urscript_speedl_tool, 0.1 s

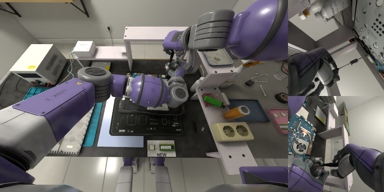R 137 299 373, 37 81 45, -78 0 63, 21, tips 15 29 124, 24 65 125, 6 65 125, -10 41 66. L 135 364 386, -43 11 89, -89 9 -44, 0, tips 17 -36 108, 19 -55 108, 6 -45 63, -10 -43 56. Base. Head 0 63. Camera 502, 0 89 46, 100 0 0

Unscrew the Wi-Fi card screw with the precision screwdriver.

speedl(in_tool([0.001, 0.003, -0.005, 1.09, 0.00, 1.60]), a=5) # right
rq_move(200) # right
set_thumb([0.000, 0.000, 0.000]) # right
set_index([0.000, 0.000, 0.000]) # right
set_middle([0.000, 0.000, 0.000]) # right
set_ring([0.000, 0.000, 0.000]) # right
speedl(in_tool([0.000, 0.000, 0.000, 0.00, 0.00, 0.00]), a=5) # left
rq_move(255) # left
set_thumb([0.000, 0.000, 0.000]) # left
set_index([0.000, 0.000, 0.000]) # left
set_middle([0.000, 0.000, 0.000]) # left
set_ring([0.000, 0.000, 0.000]) # left
set_base([0.000, 0.000, 0.00])
set_head([0.00, 0.00])
